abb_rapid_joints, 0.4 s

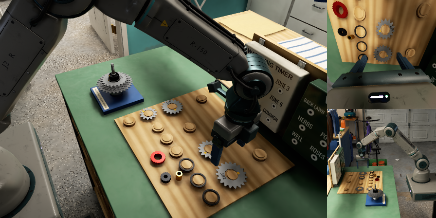R joints 5 38 -25 90 18 57 48, 581 -205 959, 0 1 -100, 99 13 0, 87. Torso joints 516. Base. Camera 230 -464 1461, 39 63 -67, 86 -51 1
MoveAbsJ [4.9,37.9,-24.5,89.5,18.1,56.6,47.8], vmax, fine, tool0;
g_MoveTo 87.2;
Set_torso [516.4];
Set_base [0.0,0.0,0.0];

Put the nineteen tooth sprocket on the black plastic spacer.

MoveAbsJ [8.1,44.0,-23.7,87.3,20.6,53.1,47.7], vmax, fine, tool0;
